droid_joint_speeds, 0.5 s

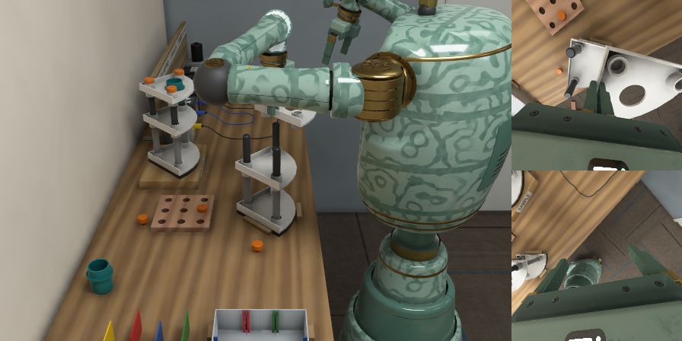R joints 62 61 -36 126 133 -142 107, 419 -309 337, 27 0 -96, 0 -100 0, 110. L joints 94 31 -81 117 135 -121 117, 383 93 303, 1 0 -100, -19 -98 0, 3. Torso joints 389. Base. Camera -344 1190 850, 51 -71 -48, -82 -58 -2

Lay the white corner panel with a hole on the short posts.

[-0.01, 0.00, 0.00, 0.00, -0.01, 0.00, 0.00, 0.00, -0.08, 0.26, 0.08, 0.09, 0.01, -0.06, -0.14, 1.00, 0.003, 0.000, 0.000, 0.000]
